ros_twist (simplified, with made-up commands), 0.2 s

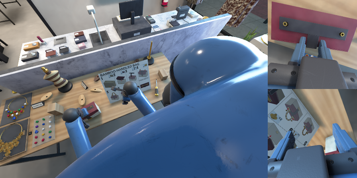R 359 -178 1049, 29 4 -96, -74 64 -20, 90. L 455 128 984, 30 -3 -95, -11 -99 -1, 32. Base. Head -39 61. Camera 81 -41 1713, 38 -30 -87, -63 -78 0

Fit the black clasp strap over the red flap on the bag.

right_twist: {linear: {x: 0.000, y: 0.000, z: 0.000}, angular: {x: 0.00, y: 0.00, z: 0.00}}
right_gripper: {position: 0.090}
left_twist: {linear: {x: -0.003, y: 0.000, z: 0.003}, angular: {x: 0.00, y: 0.00, z: 0.00}}
left_gripper: {position: 0.037}
cmd_vel: {linear: {x: 0.000, y: 0.000}, angular: {z: 0.00}}
head: {pan: 0.00, tilt: 0.00}
